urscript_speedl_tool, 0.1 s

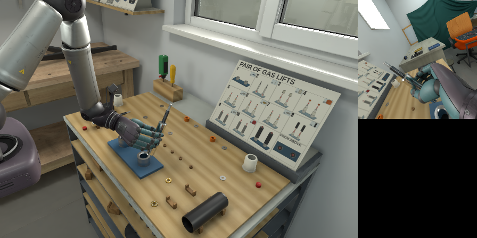R -49 469 671, 88 39 27, 34 -12 -93, 21, tips 16 29 124, 21 66 125, 4 66 125, -13 65 122, -28 64 109. Base. Camera 629, 2 52 85, 100 -5 0

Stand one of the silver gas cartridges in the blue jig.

speedl(in_tool([-0.031, -0.047, -0.094, -0.10, 0.69, 0.18]), a=5)
rq_move(238)
set_thumb([0.000, 0.000, 0.000])
set_index([0.000, 0.000, 0.000])
set_middle([0.000, 0.000, 0.000])
set_ring([0.000, 0.000, 0.000])
set_little([0.000, 0.000, 0.000])
set_base([0.000, 0.000, 0.00])
